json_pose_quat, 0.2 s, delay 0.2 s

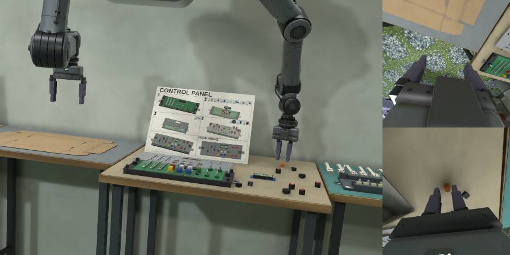R 425 -516 38, 0 1 -100, -30 -95 0, 28. L 253 300 216, 0 0 -100, 0 -100 0, 94. Base. Camera -1247 -235 401, 99 5 -16, 7 -99 8
{"right": {"position": [0.425, -0.516, 0.038], "rotation": [0.003, -0.989, 0.151, 0.002], "gripper": 0.028}, "left": {"position": [0.253, 0.300, 0.216], "rotation": [0.000, -1.000, 0.000, 0.000], "gripper": 0.094}, "base": [0.000, 0.000, 0.000]}

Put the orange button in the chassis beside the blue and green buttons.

{"right": {"position": [0.424, -0.517, 0.034], "rotation": [0.001, -0.988, 0.153, 0.001]}, "left": {"position": [0.253, 0.300, 0.215]}}
